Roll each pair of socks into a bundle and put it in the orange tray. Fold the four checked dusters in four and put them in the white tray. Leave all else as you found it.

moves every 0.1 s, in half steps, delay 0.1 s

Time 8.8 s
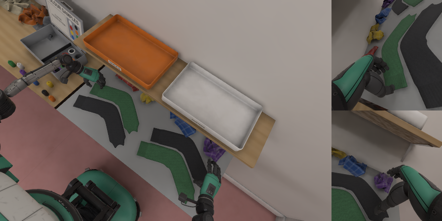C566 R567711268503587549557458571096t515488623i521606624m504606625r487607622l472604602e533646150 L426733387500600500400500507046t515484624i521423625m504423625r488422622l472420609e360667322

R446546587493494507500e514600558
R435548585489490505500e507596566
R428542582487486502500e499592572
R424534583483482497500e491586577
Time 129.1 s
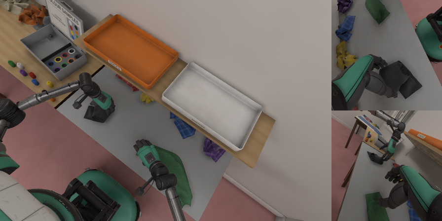C566 R496713287481594528448466578060t515509624i521584625m504585625r487585622l472586610e542663176 L440724348461591514414459531084t515501626i521403626m504402625r487400622l472401605e363680318

L502532499503498508500
L502522499
L502512499501500502500
hold
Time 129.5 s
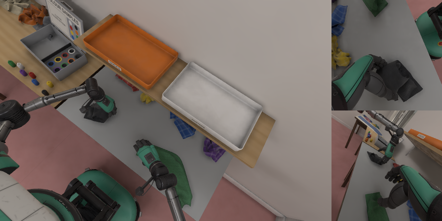C566 R496713287481594528448466578060t515509624i521584625m504585625r487585622l472586610e542663176 L440731348456588514416453528090t515506625i521401625m504401625r487400622l472401605e366682318

hold
hold
L498500501
L498504501
L500508500
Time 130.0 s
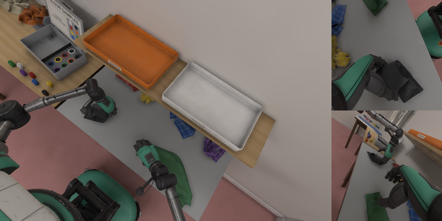C566 R496713287481594528448466578060t515509624i521584625m504585625r487585622l472586610e542663176 L440731348455588515416453528090t515506624i521401625m504401625r487400622l472401605e366682318

L500510500
L500510500
L499508498
L499508498
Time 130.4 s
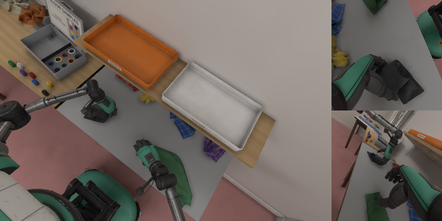C566 R496713287481594528448466578060t515509624i521584625m504585625r487585622l472586610e542663176 L440733348455588515416453528090t515506624i521401625m504401625r487400622l472401605e366683317

L498510501
L498508501
L500498500
hold
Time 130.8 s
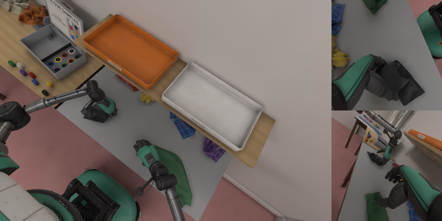C566 R496713286481594528448466578060t515509624i521584625m504585625r487585622l472586610e542663176 L440734348456589515416454528089t515506624i521402625m504401625r487400622l472401605e366683317

L500500500
hold
hold
hold
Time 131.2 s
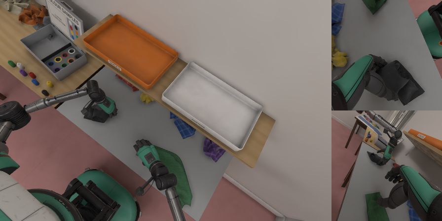C566 R496713287481594528448466578060t515509624i521584625m504585625r487585622l472586610e542663176 L440734347456588515416453528090t515506624i521401625m504401625r487400622l472401605e366683317

L498500501t500495500i500505500m500505500r500505500l500502501
Lt500490500i500511500m500511500r500511500l501507503
Lt500489500i500512500m500512500r500512500l501508504
L500500500t500489500i500511500m500512500r500512500l501509503
Lt500489500i500512500m500512500r500512500l500510502
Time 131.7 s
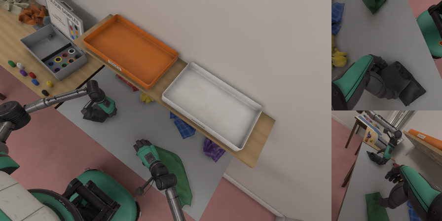C566 R496713287481594528448466578060t515509624i521584625m504585625r487585622l472586610e542663176 L440734348455588515416453528075t515499625i521409625m504408625r487408622l472405607e366683317

Lt500490500i500512500m500512500r500512500l500511500
Lt500491500i500512500m500512500r500512500l499506499
Lt500491500i500512500m500512500r500512500l499503498
Lt500490500i500505500m500505500r500505500l499506499
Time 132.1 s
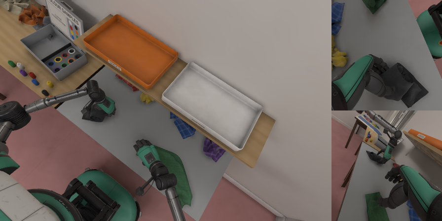C566 R496713287481594528448466578060t515509624i521584625m504585625r487585622l472586610e542663176 L440734348455588515416453528044t515485625i521426626m504425625r487425622l473421610e366683317

Lt500494500i500502500m500502500r500505500l500510500
Lt501486497i500509498m500505499r500507500l500513500
Lt503471490i500519495m500511497r500508500l500510500
Lt504464484i499523492m500514495r500507500l500507500
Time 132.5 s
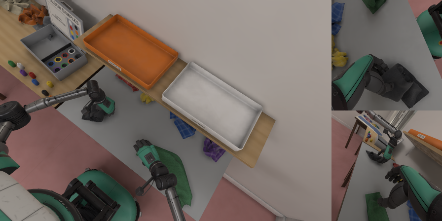C566 R496713287481594528448466578060t515509624i521584625m504585625r487585622l472586610e542663176 L440734348455588515416453528030t515476625i521431626m504431625r487432622l472429609e366683317

L500502500t503476490i499516495m500510497r500505500l500505500
Lt501487496i500512497m500506499r500505500l500504500
Lt500495499i501509498m501504500l500504500
L500502500t500497500i500508499r500504500l500504500
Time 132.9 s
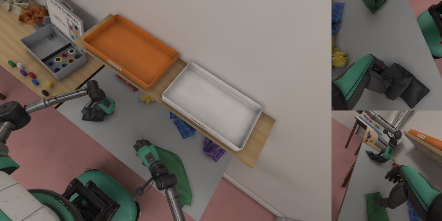C566 R496713287481594528448466578060t515509624i521584625m504585625r487585622l472586610e542663176 L440735348455588515416453528008t516463621i520440625m504440624r487441622l472439609e366683317

Lt499498500i499507499m500503500r500504499l500504500
Lt499499500i500506499r500504499
L499502498t499499500i500505499r500504499l501503500
Lt499499500i500504499
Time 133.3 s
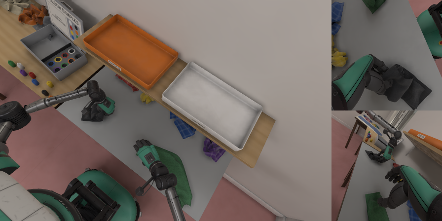C566 R496713287481594528448466578060t515509624i521584625m504585625r487585622l472586610e542663176 L440735348455588515416453528011t516467623i521441626m504441625r487445622l472444609e366684317

L500502500t499499500i500503499
Lt499499500
L500502500m500501500
hold
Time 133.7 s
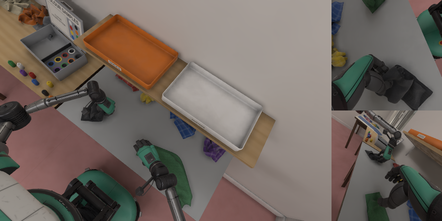C566 R496713287481594528448466578060t515509624i521584625m504585625r487585622l472586610e542663176 L440736348455588515416453528013t516470624i521442625m504442625r487447621l473446609e367684317

hold
L498502501t500498500r500501500l500501500
hold
L500502500
Li500502500m500501500r501502500
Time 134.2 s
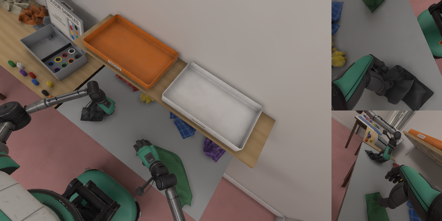C566 R496713287481594528448466578060t515509624i521584625m504585625r487585622l472586610e542663176 L440736348455588515416453528013t516471625i521442625m504442625r487448622l473447609e366684317

L499502498
hold
L500502500i500503499m500502500l500501500
hold
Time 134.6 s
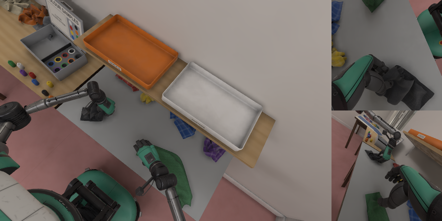C566 R496713287481594528448466578060t515509624i521584625m504585625r487585622l472586610e542663176 L440737348455588515416453528013t516471625i521442626m504443625r488449622l473447609e366684317

hold
Lr500501500
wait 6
L496498501498498494500
L491498501495498486500
L488496504494498477500
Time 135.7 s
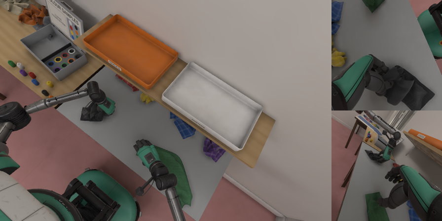C566 R496713287481594528448466578060t515509624i521584625m504585625r487585622l472586610e542663176 L440737348457589514415454527012t516471625i522443626m504444626r488449622l473448609e366684317

L486496505492498474500
L485496503490498472500t499496499
L485496503491498470500
L483496504491498470500
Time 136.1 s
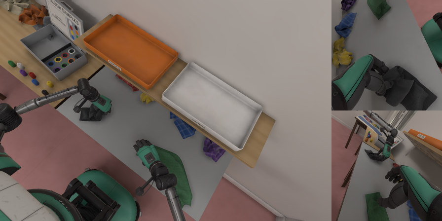C566 R496713287481594528448466578060t515509624i521584625m504585625r487585622l472586610e542663176 L438736348473596508408472528012t516471625i522443626m504444626r488449622l473448609e357683314

L485498506492498471500
L486498505492496471500
L485498503492496471500
L483498504492496471500
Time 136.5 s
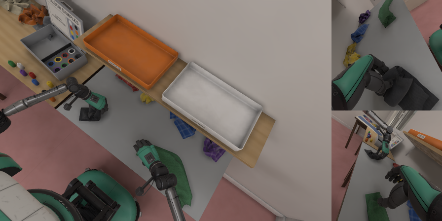C566 R496713287481594528448466578060t515509624i521584625m504585625r487585622l472586610e542663176 L436735349495600502404495528012t516470624i522443626m504443626r488449622l473448609e348683310

L483500504492496471500
L483500504492496471500
L486500505492496471500
L486500505492496471500
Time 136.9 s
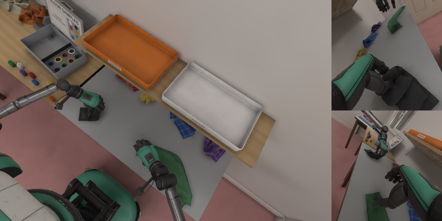C566 R496713287481594528448466578060t515509624i521584625m504585625r487585622l472586610e542663176 L433735350517599496405517525011t515470624i522443626m504443626r488449622l473448609e341683306

L485502503492498471500e486510480
L485502503492498471500
L485502503494498470500
L485504503494496470500
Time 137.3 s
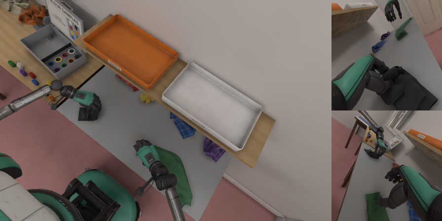C566 R496713287481594528448466578060t515509624i521584625m504585625r487585622l472586610e542663176 L431734351537592491410538521011t515469624i522442626m504443626r488449622l473448609e338685302

L485504503494496470500
L485504503494498470500
L487506502495498472500
L488506501496498476500
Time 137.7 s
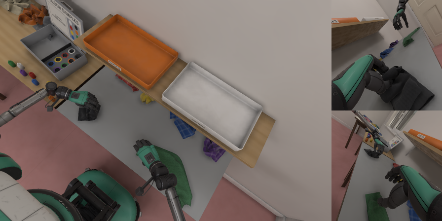C566 R496713287481594528448466578060t515509624i521584625m504585625r487585622l472586610e542663176 L428734352557581489420558516011t516469624i522442626m504443626r488449622l473448609e339691296

L493504500495500482500i499504499
L497502500498500490500
hold
L500502497
